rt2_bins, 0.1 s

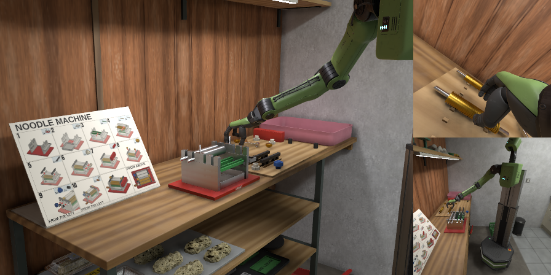R 395 -620 63, 16 -17 -97, 66 -72 23, 41, tips 15 19 124, 24 75 125, 6 74 125, -10 40 66. Base. Camera 815 1015 469, -18 -96 -22, -98 18 0

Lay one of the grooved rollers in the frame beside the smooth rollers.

0 128 128 120 130 128 128 147 128 128 128 128 128 128 128 128 128 128 128 128 128 128 128
